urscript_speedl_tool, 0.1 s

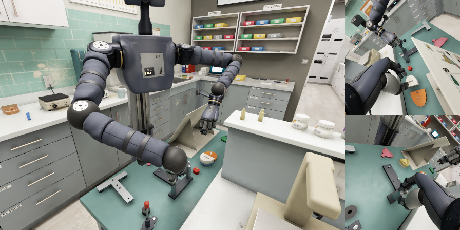R 6 485 475, 1 100 2, 11 -2 99, 14, tips 14 34 124, 23 62 125, 6 63 125, -11 43 56, -22 42 51. L 169 395 720, 0 100 0, 51 0 86, 16, tips 15 -31 124, 24 -62 126, 7 -62 126, -10 -40 66, -21 -39 59. Base. Camera 566, 0 39 92, 100 -1 0

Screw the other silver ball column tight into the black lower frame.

speedl(in_tool([-0.004, 0.004, -0.009, 0.02, -0.05, 1.98]), a=5) # right
rq_move(255) # right
set_thumb([0.000, 0.000, 0.000]) # right
set_index([0.000, 0.000, 0.000]) # right
set_middle([0.000, 0.000, 0.000]) # right
set_ring([0.000, 0.000, 0.000]) # right
set_little([0.000, 0.000, 0.000]) # right
speedl(in_tool([0.000, 0.000, 0.000, 0.00, 0.00, 0.00]), a=5) # left
rq_move(211) # left
set_thumb([0.000, 0.000, 0.000]) # left
set_index([0.000, 0.000, 0.000]) # left
set_middle([0.000, 0.000, 0.000]) # left
set_ring([0.000, 0.000, 0.000]) # left
set_little([0.000, 0.000, 0.000]) # left
set_base([0.000, 0.000, 0.00])
